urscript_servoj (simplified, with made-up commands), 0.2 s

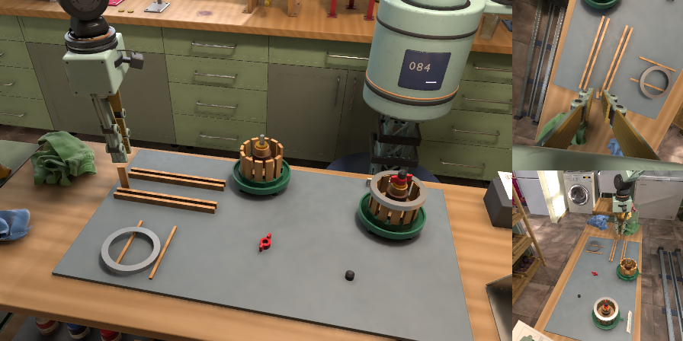R joints 49 61 74 0 47 31, 654 -712 129, -1 2 -100, 98 17 -1, 22. Torso joints 149. Camera 1368 -293 687, -77 -12 -62, -17 99 1
servoj([0.8527, 1.0573, 1.2910, 0.0065, 0.8169, 0.5383])
rq_move(223)
set_torso([0.149])

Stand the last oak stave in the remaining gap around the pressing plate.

servoj([0.8538, 1.0818, 1.2926, 0.0008, 0.7682, 0.5002])
